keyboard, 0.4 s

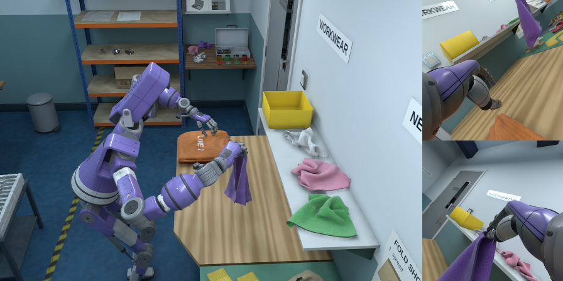R 122 880 1221, 54 56 62, 37 -83 42, 0, tips 16 40 125, 22 54 127, 4 53 127, -12 47 121. L -2 1139 1757, 41 87 -29, -71 50 50, 41, tips 16 -19 125, 21 -74 126, 4 -75 125, -13 -75 121. Base. Camera 2141, 0 56 83, 100 -1 0

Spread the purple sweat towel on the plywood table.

R> d15 f21 s48 k1 q6 j1 L> a2 w5
